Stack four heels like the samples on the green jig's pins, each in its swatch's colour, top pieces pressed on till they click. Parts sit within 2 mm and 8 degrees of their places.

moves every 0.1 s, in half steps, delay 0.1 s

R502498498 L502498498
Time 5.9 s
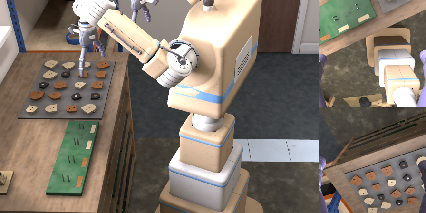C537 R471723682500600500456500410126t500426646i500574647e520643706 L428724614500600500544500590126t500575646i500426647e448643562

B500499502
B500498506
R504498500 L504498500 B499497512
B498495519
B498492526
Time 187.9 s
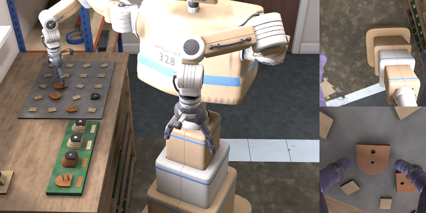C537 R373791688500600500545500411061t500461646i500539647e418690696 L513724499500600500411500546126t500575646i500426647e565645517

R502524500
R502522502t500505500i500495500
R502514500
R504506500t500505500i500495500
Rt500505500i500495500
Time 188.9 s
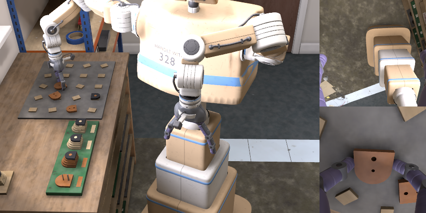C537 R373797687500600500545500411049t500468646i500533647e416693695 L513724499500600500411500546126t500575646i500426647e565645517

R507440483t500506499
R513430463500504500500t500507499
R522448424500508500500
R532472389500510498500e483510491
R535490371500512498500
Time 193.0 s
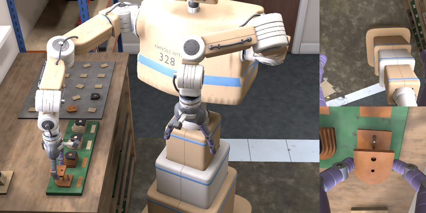C537 R401785535497600500495500400048t500468646i500533647e409694584 L513724499500600500411500546126t500575646i500426647e566644517

R520510503
R510510503
R506508504
R504512502
R502516502
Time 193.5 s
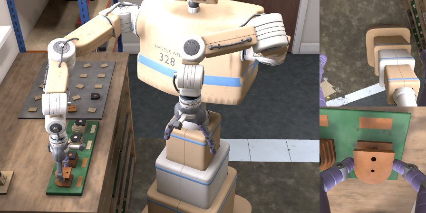C537 R404788535496600501495500400048t500468646i500533647e410696584 L513724499500600500411500546126t500575646i500426647e566644517

R502522504
R502524504t500505499i500493499
R502518504t500502500i500498500
R502508504t500499500i500501500
Rt500496500i500503500
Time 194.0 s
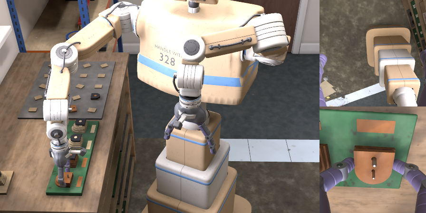C537 R404794535496600501495501400050t500468646i500534647e412699583 L513724499500600500411500546126t500575646i500426647e566644517

Rt500495500i500504500
hold
Rt500497500i500502500
R502494502
R502478502
R501460508500498500500t500501500i500499500
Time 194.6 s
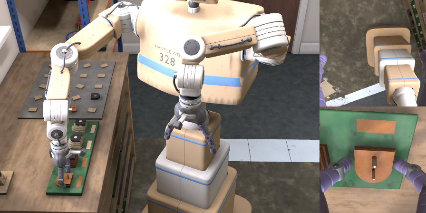C537 R404794535496600501495500400059t500463646i500538647e412700583 L513724499500600500411500546126t500575646i500426647e566644517

R491448535500492500500t500505499i500493499
R477448568500482500500t500501500i500499500e438458559
R465466597500462500500
R457484620500442498500i500502500
R453496630502432498500
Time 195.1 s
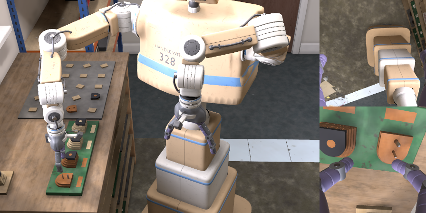C537 R399784547495600499510500401055t500464646i500535647e399691596 L513724499500600500411500546126t500575646i500426647e566644517

R453498628502430498500
R451498628502428498500
R453496626502430498500
R451496630502428500500
R453496626502428500500
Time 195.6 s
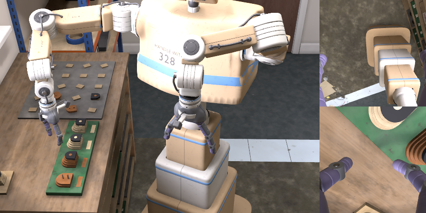C537 R387784581498600498567500426056t500463646i500536646e387688630 L513724499500600500411500546126t500575646i500426647e566644517

R455498626502428500500
R457498628502428500500
R463498627502430502500
R467496629502428502500
R476496634502426502500
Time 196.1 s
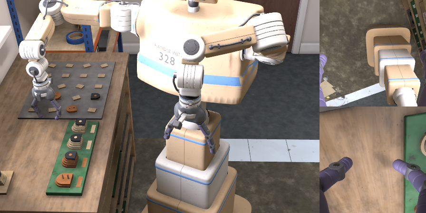C537 R376784611500600497597499475056t500463646i500536646e391690661 L513724499500600500411500546126t500575646i500426647e566644517

R486498635504428502500
R492498637504428502500
R496498635502428502500
R497508625502442502500
R494522609502458502500
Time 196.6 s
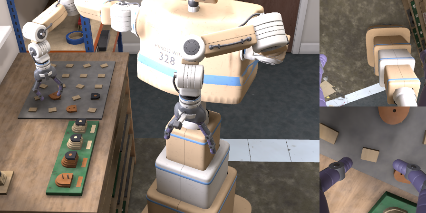C537 R371784650501600499589500545056t500463646i500536646e405692685 L513724499500600500411500546126t500575646i500426647e566644517

R494530579502476502500
R495530542500490502500
R499518518
hold
hold
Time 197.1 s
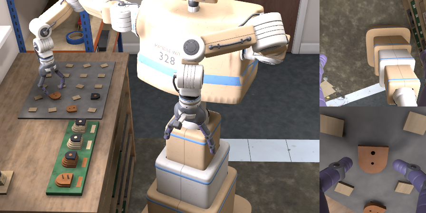C537 R369791668500600499578500562056t500463646i500536646e409691689 L513724499500600500411500546126t500575646i500426647e565644517

hold
R502496500
hold
R502496498
R502496496
R502496496
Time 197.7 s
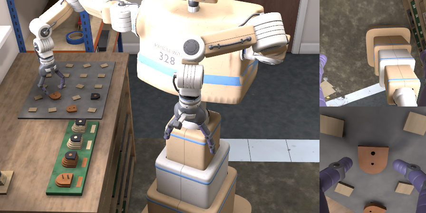C537 R369791668500600500578500562056t500463646i500536646e409691689 L513724499500600500411500546126t500575646i500426647e565644517

hold
hold
R504510502
R504520502
R504524502
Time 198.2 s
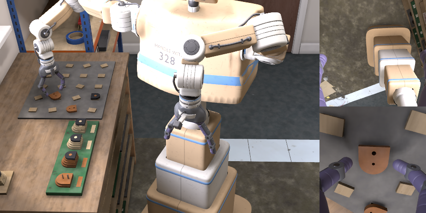C537 R369792667500600500578500562056t500463646i500536646e409691689 L513724499500600500411500546126t500575646i500426647e565644517

R504522502t500505500i500495500
R504514502
R502506502t500505500
Rt500505500i500495500
Rt500505500i500495500
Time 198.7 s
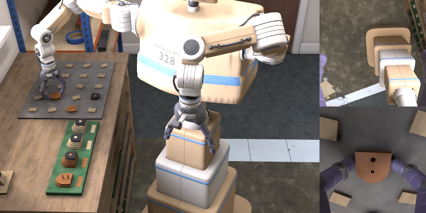C537 R369798667500600500578500562048t500468646i500532646e407692687 L513724499500600500411500546126t500575646i500426647e565644517

R504496500t500501500i500499500
R504494500t500504499i500494499
R502480500502500500500t500505498i500491498
R502464498502502500500
R505444486500506500500t500506499i500491498e509494511
R507430463500516500500e509494507
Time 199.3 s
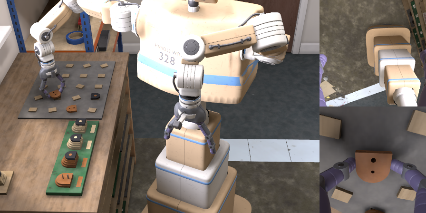C537 R369794667500600501579500562044t500470646i500530646e408691688 L513724499500600500411500546126t500575646i500426647e565644517

R511446427500534500500e485504485
R514472393500552500500
R515488375500562498500
R517494372500568498500
R516496370500570500500
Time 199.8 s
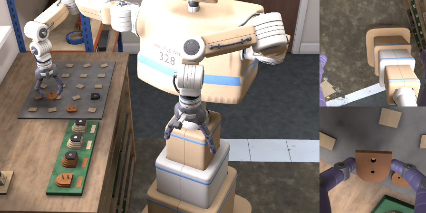C537 R371784646500600500595500531044t500470646i500530646e403692682 L513724499500600500411500546126t500575646i500426647e565644517

R519498374498570500500
R518496370498570500500
R517496372498570500500
R516496370500572500500
R517498374500570500500e479496375
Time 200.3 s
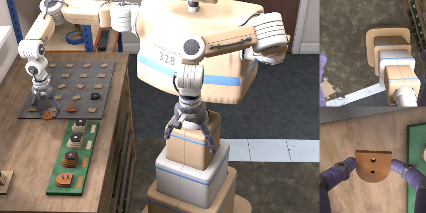C537 R375784611500600500595501469043t500470646i500530646e389690657 L513724499500600500411500546126t500575646i500426647e566644517

R519498376498568500500e491494378
R523496374498570500500e503504379
R529496378498570500500e511512379
R535496377500570500500e525512378
R541496379498568500500
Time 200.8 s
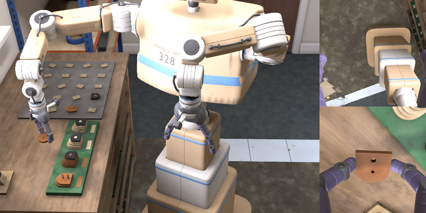C537 R380784578500600501558500418043t500470646i500530646e388691624 L513724499500600500411500546126t500575646i500426647e566644517

R549498380498568502500
R554498388500564502500e560510387
R552496396500554500500e570502391
R546494412498536502500e567506409
R535496435498518502500
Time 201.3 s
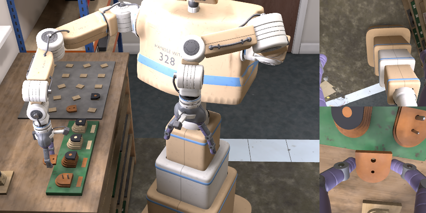C537 R390785549500600501508501400043t500470646i500530646e400693594 L513724499500600500411500546126t500575646i500426647e566644517

R525498458498506500500
R516496473498502500500
R509496489
hold
R502496504
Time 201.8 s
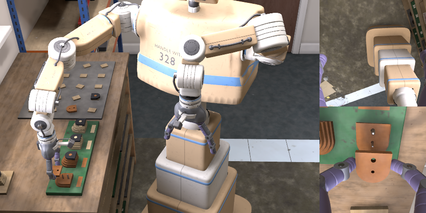C537 R397784535500600500494500400043t500470646i500530646e410695583 L513724499500600500411500546126t500575646i500426647e566644517

hold
R504496504
R512498503500500502500
R520500505500500504500
R531500506500500504500
R536502505500500504500
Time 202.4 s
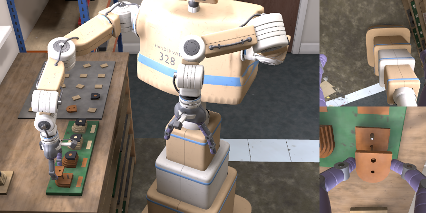C537 R399785534499600500495500400043t500470646i500530646e410695583 L513724499500600500411500546126t500575646i500426647e566644517

R530506504
R522510504
R512510503
R506508504
R502508504500500502500
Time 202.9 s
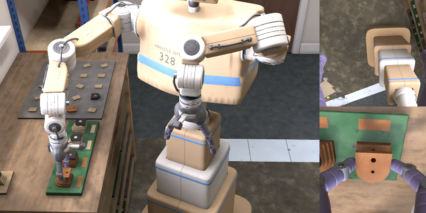C537 R405788535497600500495500400043t500470646i500530646e410696584 L513724499500600500411500546126t500575646i500426647e566644517

R500510504
R502514502
R502514502t500505499i500493499
R502510504t500502500i500498500
R502506504t500499500i500501500
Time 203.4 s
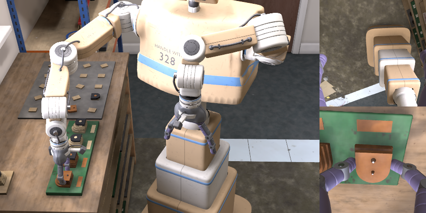C537 R405791535497600501494501400044t500470646i500530646e411699583 L513724499500600500411500546126t500575646i500426647e566644517

Rt500497500i500503500
Rt500495500i500504500
hold
Rt500497500i500502500
hold
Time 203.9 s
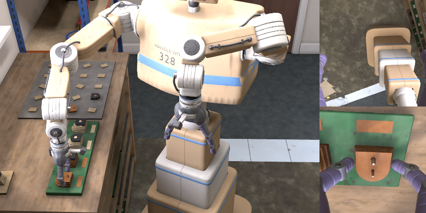C537 R404792535496600501495500400053t500465646i500535647e411699583 L513724499500600500411500546126t500575646i500426647e566644517

hold
R502496506
hold
R502496506
hold
hold
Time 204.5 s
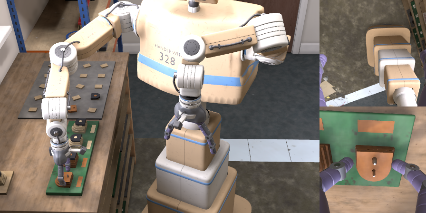C537 R404792535496600501495500400054t500465646i500535647e411699583 L513724499500600500411500546126t500575646i500426647e566644517

hold
R502478504t500503499i500496499
R503460510t500506499i500491499
R503454542500498500500t500501500i500499500e460460533
R506462580500496500500e439456565
R506478614502494498500e432466587
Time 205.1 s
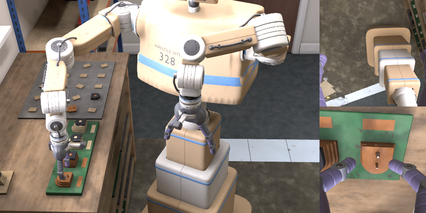C537 R405786538496600500495500400045t500469646i500530646e406694587 L513724499500600500411500546126t500575646i500426647e566644517

R506492630502492498500e439480595
R504498640502490498500
R506496634500490496500
R508500638502490498500
R506496634502490498500
